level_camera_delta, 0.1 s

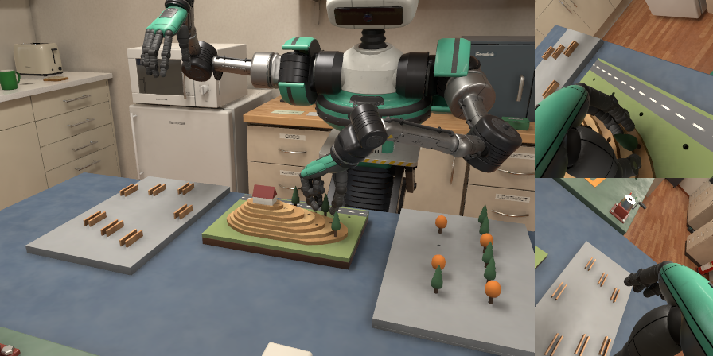R -216 129 1084, -1 100 0, -36 0 -93, 96, tips 15 -12 123, 21 106 124, 4 106 125, -13 107 122, -28 104 102. L 115 393 884, 1 100 4, 70 2 -72, 25, tips 14 -26 124, 24 -67 125, 6 -66 125, -10 -41 57, -22 -41 53. Base. Camera 453, -1 35 94, 100 2 0

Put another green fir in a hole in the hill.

R500500500 L500500500500500500516t501507500i500492500m500491501r500501505l501502505
